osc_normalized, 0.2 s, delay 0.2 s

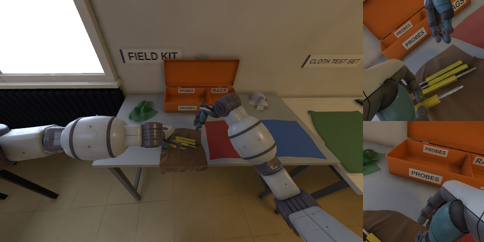R 715 -92 891, -15 37 -92, 99 0 -16, 15, tips 21 40 154, 30 75 155, 6 76 155. L 597 68 861, -1 1 -100, -99 16 1, 1, tips 24 -42 133, 27 -72 135, 9 -56 81. Base. Head 0 45. Camera 196 0 1447, 71 0 -71, 0 -100 0

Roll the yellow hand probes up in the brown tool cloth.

[0.000, 0.000, 0.000, 0.000, 0.000, 0.000, 0.75, 0.000, 0.000, 0.000, 0.000, 0.000, 0.000, 0.000, 0.000, 0.000, -0.021, -0.123, -0.020, 0.001, -0.005, 0.020, 1.00, 0.000, 0.000, 0.000, 0.000, 0.000, 0.000, 0.000, 0.000, 0.000, 0.000, 0.000, 0.000, 0.000, 0.000]
